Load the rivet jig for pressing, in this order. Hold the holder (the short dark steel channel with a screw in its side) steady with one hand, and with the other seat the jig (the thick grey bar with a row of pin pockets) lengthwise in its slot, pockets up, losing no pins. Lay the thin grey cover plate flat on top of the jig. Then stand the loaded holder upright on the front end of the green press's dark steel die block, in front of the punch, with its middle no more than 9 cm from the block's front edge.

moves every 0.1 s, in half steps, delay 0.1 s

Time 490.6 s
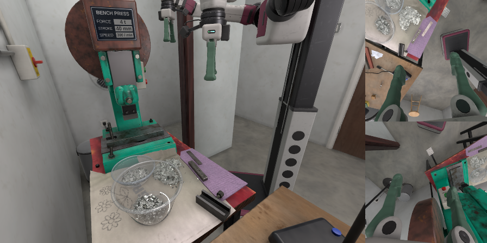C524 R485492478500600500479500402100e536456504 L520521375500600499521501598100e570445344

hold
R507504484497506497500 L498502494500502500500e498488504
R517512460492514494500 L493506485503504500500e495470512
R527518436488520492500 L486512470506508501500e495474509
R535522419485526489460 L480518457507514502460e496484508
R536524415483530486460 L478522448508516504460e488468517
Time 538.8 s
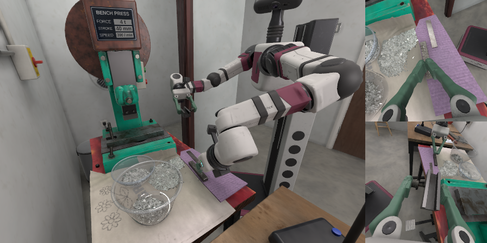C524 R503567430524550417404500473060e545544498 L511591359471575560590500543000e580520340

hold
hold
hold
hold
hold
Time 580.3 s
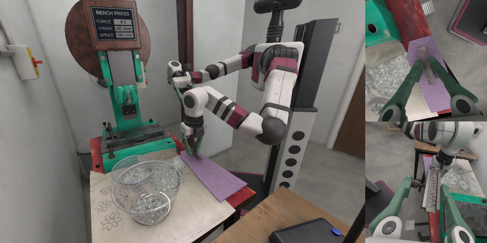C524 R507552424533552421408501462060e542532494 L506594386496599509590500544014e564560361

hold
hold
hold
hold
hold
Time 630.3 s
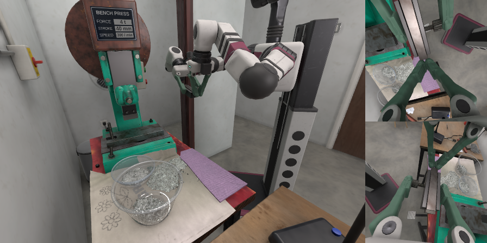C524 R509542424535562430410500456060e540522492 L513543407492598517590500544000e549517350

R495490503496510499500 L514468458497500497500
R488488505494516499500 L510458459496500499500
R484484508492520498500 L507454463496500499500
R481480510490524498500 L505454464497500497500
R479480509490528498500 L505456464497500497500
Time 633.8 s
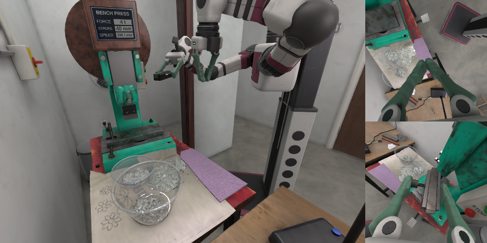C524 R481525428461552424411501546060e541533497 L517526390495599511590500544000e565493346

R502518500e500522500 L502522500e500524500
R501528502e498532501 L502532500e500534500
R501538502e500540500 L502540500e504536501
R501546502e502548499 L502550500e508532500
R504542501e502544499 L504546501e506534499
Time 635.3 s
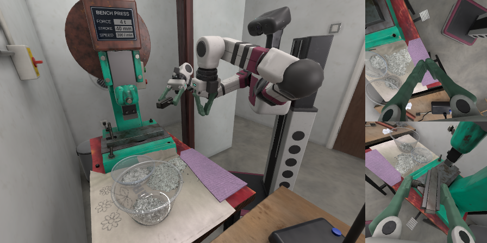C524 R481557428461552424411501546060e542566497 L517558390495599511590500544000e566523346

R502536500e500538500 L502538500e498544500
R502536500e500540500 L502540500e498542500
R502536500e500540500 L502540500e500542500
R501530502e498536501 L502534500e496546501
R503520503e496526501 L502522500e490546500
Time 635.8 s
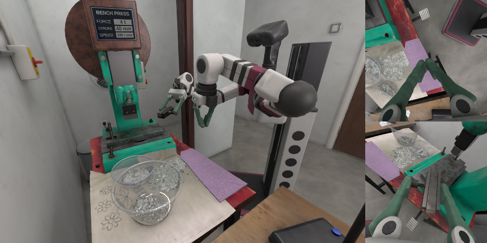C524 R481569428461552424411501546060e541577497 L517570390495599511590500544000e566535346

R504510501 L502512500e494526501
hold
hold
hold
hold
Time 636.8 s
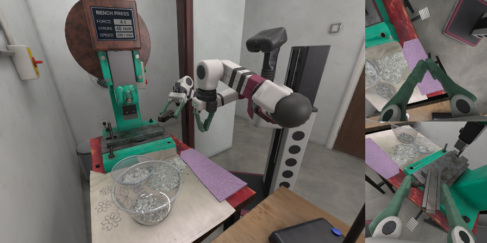C524 R481571428461552424411501546060e541579497 L517572390495599511590500544000e565539346

hold
hold
hold
hold
hold
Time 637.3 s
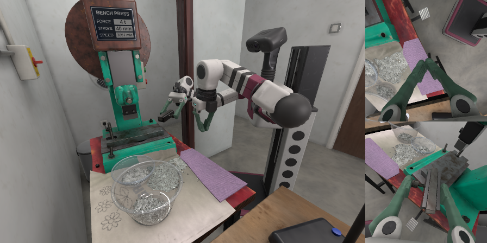C524 R481571428461552424411501546060e541579497 L517572390495599511590500544000e565539346

hold
hold
hold
hold
hold
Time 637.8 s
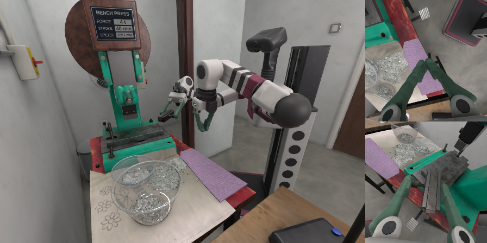C524 R481571428461552424411501546060e541579497 L517572390495599511590500544000e565539346

R491500494500502502500
R480502487
R470504478500504500500
R463506475500506500500
R461506474500506502500
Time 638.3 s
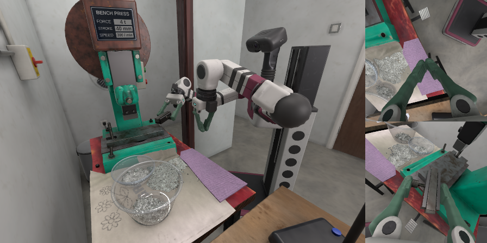C524 R475573424460553425412501548060e540573494 L517572390495599511590500544000e565539346

R464506477
R475508484500504502500
R485508492
R494506499500502502500
R500504502
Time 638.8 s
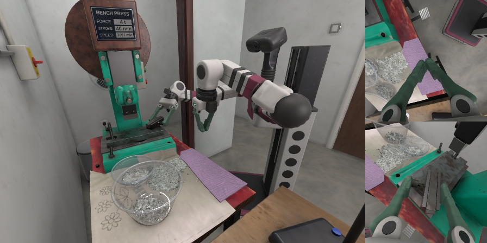C524 R468576419457552426414501551060e539565491 L517572390495599511590500544000e565539346

hold
hold
hold
hold
hold
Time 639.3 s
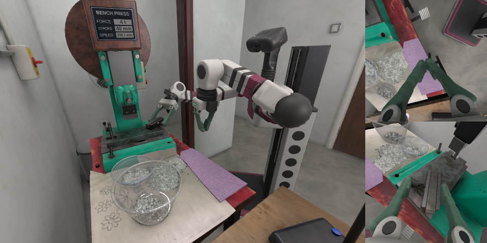C524 R468576419457552426414500551060e539566491 L517572390495599511590500544000e565539346

hold
hold
hold
hold
hold
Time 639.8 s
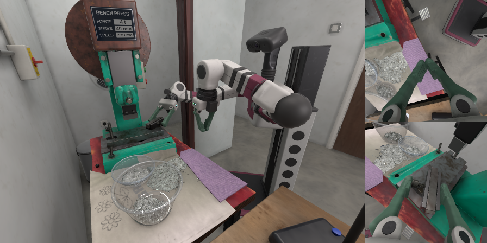C524 R468576419457552426414500551060e539566491 L517572390495599511590500544000e565539346

hold
hold
hold
hold
hold
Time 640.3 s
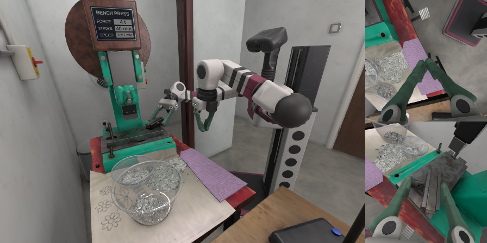C524 R468576419457552426414500551060e539566491 L517572390495599511590500544000e565539346

hold
R503498503
R505498503500500498512
hold
R504498501500500500500
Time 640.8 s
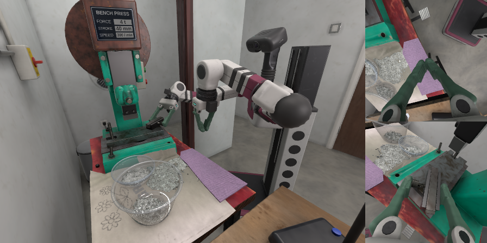C524 R468576419457552426414500551060e539566492 L517572390495599511590500544000e565539346

hold
hold
hold
hold
hold
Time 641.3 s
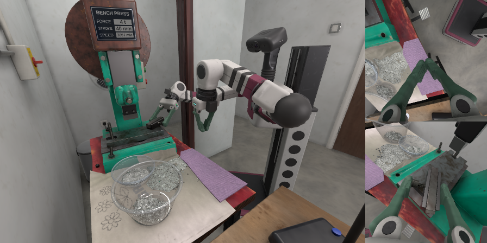C524 R469576419457552426414500551061e540567492 L517572390495599511590500544000e565539346

hold
hold
R500500502
R504498509
R510496517498500501500
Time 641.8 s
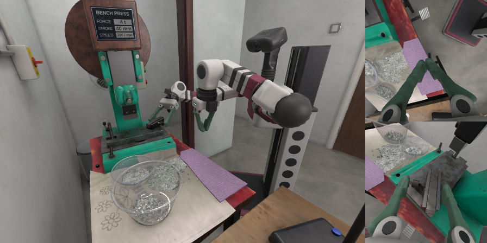C524 R469576420457552426414500551072e540568492 L517572390495599511590500544000e565539346

R515496524
R514498526497500503500
R506498524495500503500
R497500522495500503500
R490502516
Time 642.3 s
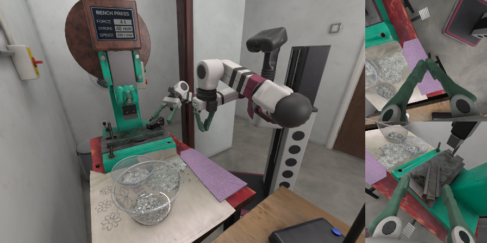C524 R472575426455549425414500551072e540577496 L517572390495599511590500544000e565539346

R487500509498500501500
R493498504
hold
R500500500
R500500500500500500460
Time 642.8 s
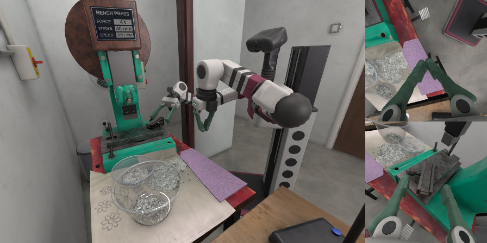C524 R470575428455547424414500551072e540577497 L517572390495599511590500544000e565539346

R500500500500500500460
R500500500500500500460
hold
hold
R502500500500500500460
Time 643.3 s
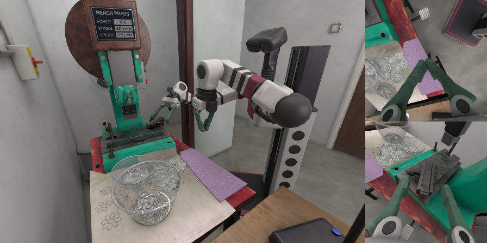C524 R469576428455547424414500551063e540577497 L517572390495599511590500544000e565539346

hold
hold
hold
hold
hold
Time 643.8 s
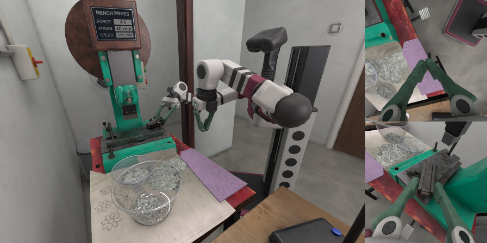C524 R470576428455547424414500551033e540577497 L517572390495599511590500544000e565539346

hold
hold
hold
hold
hold
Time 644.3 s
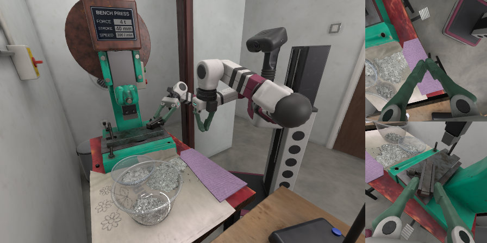C524 R470576428455547424414500551033e540577497 L517572390495599511590500544000e565539346

R498500500
hold
hold
R498500500
hold
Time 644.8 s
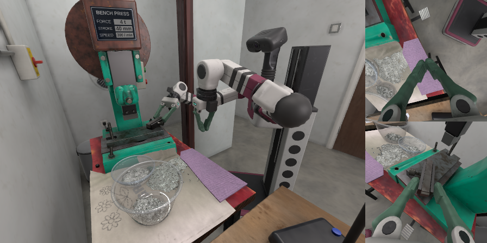C524 R470576428455547424414500551033e540576497 L517572390495599511590500544000e565539346

hold
hold
hold
hold
hold
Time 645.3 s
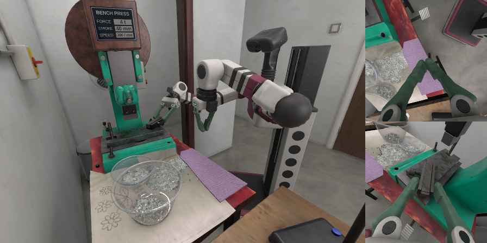C524 R469576428455547424414500551033e540576497 L517572390495599511590500544000e565539346

hold
hold
hold
hold
hold
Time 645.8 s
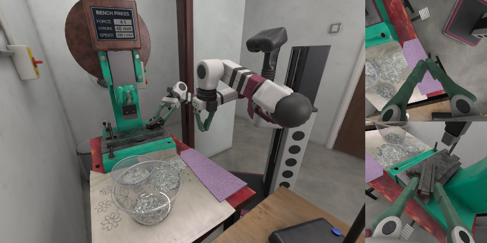C524 R469576428455547424414500551033e540576497 L517572390495599511590500544000e565539346

hold
hold
R497500495500502500500
R492500490
R491500487500502500500
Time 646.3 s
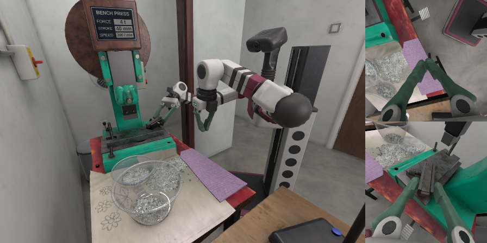C524 R469576427454547424414500552033e540575497 L517572390495599511590500544000e565539346

R493500488
R493500488500502500500
R493500488
R493500486500502500500
R491500486
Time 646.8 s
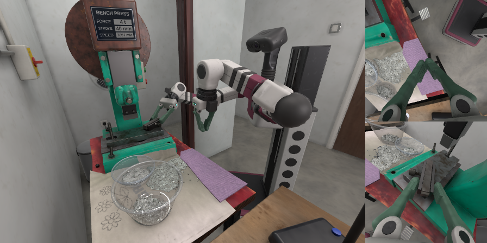C524 R467576424453547425415500553033e540571494 L517572390494599511590500544000e565539346

R491498487500502500500
R492498490
R492498490500502500500
R494498490
hold
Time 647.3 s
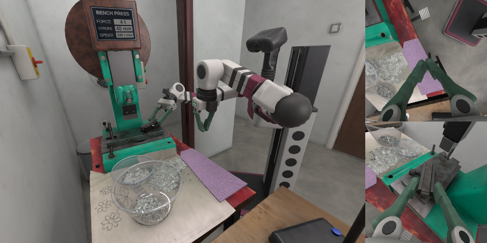C524 R464576420452547426416500554033e539566492 L517572390495599511590500544000e565539346

hold
R500498500
hold
hold
hold
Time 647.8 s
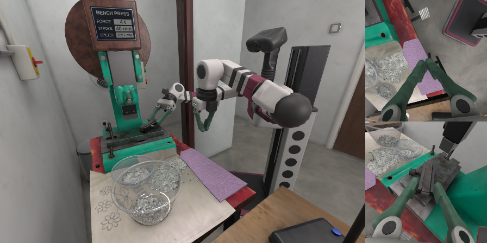C524 R464576420452547426416500554033e539565492 L517572390495599511590500544000e565539346

hold
hold
hold
hold
hold
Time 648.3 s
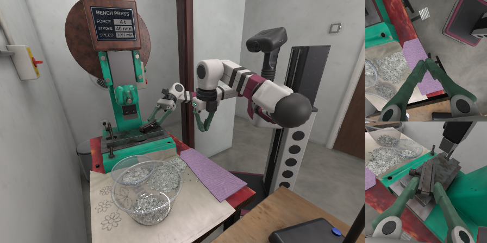C524 R464576420452547426416500554033e539565492 L517572390495599511590500544000e565539346

hold
hold
hold
hold
hold
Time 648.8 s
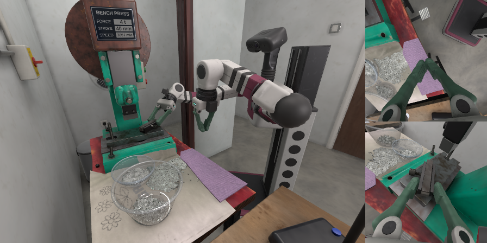C524 R464576420452547426416500554033e539565492 L517572390495599511590500544000e565539346

hold
hold
hold
hold
hold
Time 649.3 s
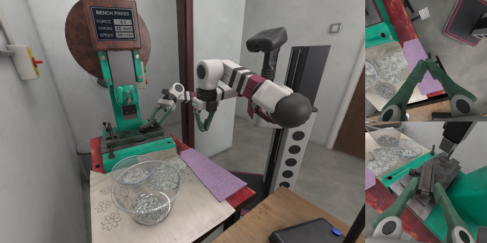C524 R464576420452547426416500554033e539565492 L517572390495599511590500544000e565539346

hold
hold
hold
R500498500500500500515
hold
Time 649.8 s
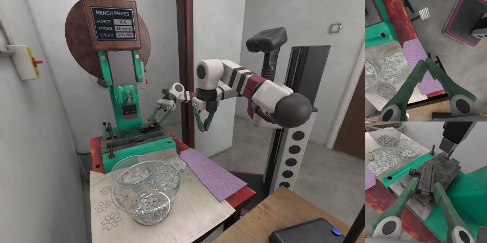C524 R464576420452547426416500554033e539565492 L517572390495599511590500544000e565539346

hold
hold
hold
R502502500
hold
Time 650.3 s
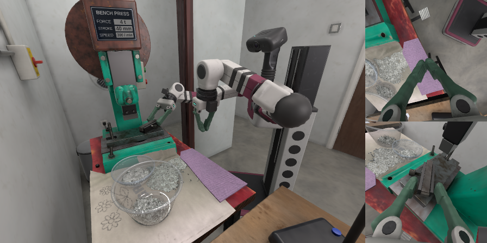C524 R464575420452547426416500554047e539565492 L517572390495599511590500544000e565539346

hold
R501500502
R508496510
R515492524
R524490537
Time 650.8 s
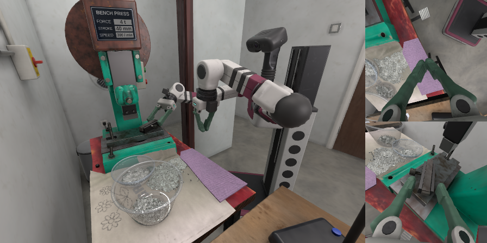C524 R465575421452547426416500554048e539570494 L517572390495599511590500544000e565539346

R530486546
R534476554
R539470559
R541468559
R536468554
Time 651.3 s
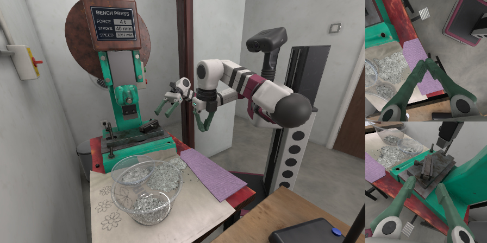C524 R474569436451547426416500555048e541581503 L517572390495599511590500544000e565539346

R527474540
R518484527
R509492513
hold
R500500500500500500500
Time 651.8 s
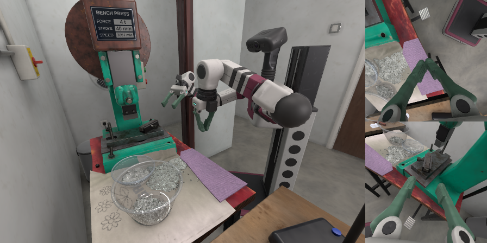C524 R480564444452547426416500555048e540582507 L517572390495599511590500544000e565539346

hold
hold
hold
hold
hold
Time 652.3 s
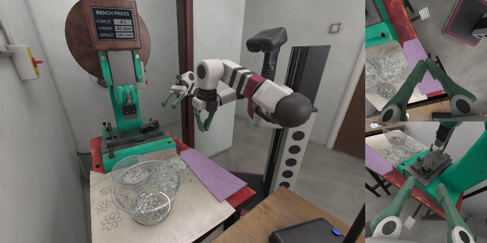C524 R480564444452547426416500555048e540582507 L517572390495599511590500544000e565539346

hold
hold
hold
hold
hold
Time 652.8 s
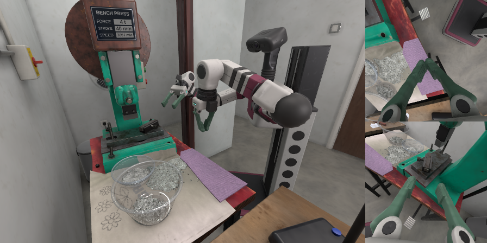C524 R480564444452547426416500555048e540582507 L517572390495599511590500544000e565539346

hold
hold
hold
hold
hold
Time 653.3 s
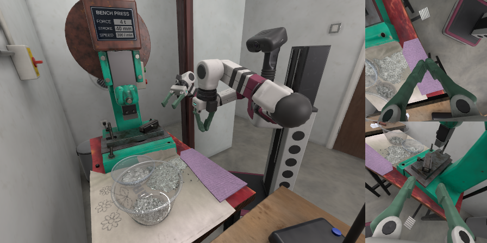C524 R480564444452547426416500555048e540582507 L517572390495599511590500544000e565539346

hold
L500500500500500500540
hold
hold
hold
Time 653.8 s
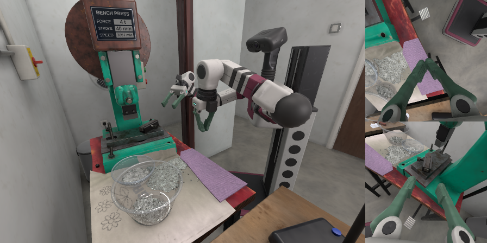C524 R480564444452547426416500555048e540582507 L517572390495599511590500544000e565539346

hold
hold
hold
hold
hold
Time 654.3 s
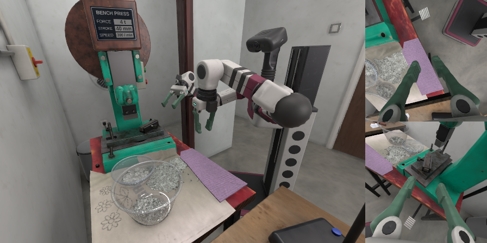C524 R480564444452547426416500555048e540582507 L517572390495599511590500544037e565539346

hold
hold
hold
hold
hold
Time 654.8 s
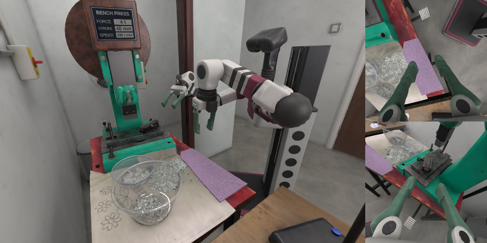C524 R480564444452547426416500555048e540582507 L517572390495599511590500544040e565539346

hold
hold
hold
hold
hold
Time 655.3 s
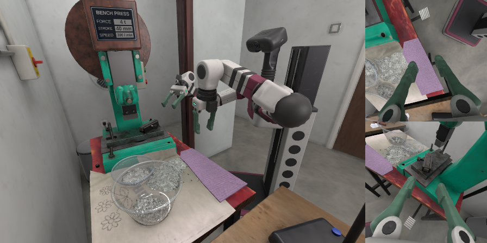C524 R480564444452547426416500555048e540582507 L517572390495599511590500544040e565539346

hold
hold
hold
hold
hold
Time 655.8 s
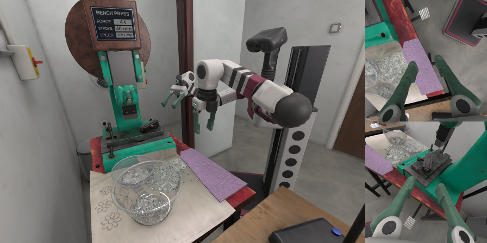C524 R480564444452547426416500555048e540582507 L517572390495599511590500544040e565539346

hold
hold
hold
hold
hold
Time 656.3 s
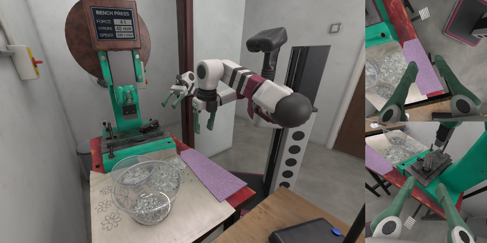C524 R480564444452547426416500555048e540582507 L517572390495599511590500544040e565539346

hold
hold
hold
hold
hold
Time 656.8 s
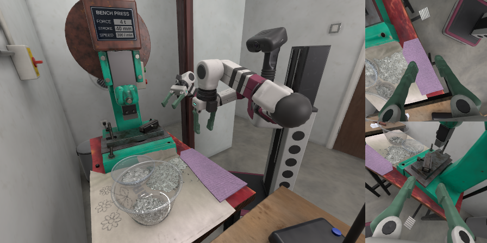C524 R480564444452547426416500555048e540582507 L517572390495599511590500544040e565539346

hold
hold
hold
hold
hold
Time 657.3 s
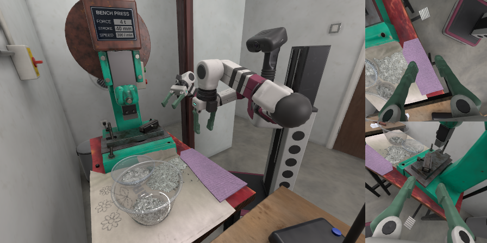C524 R480564444452547426416500555048e540582507 L517572390495599511590500544040e565539346

hold
hold
hold
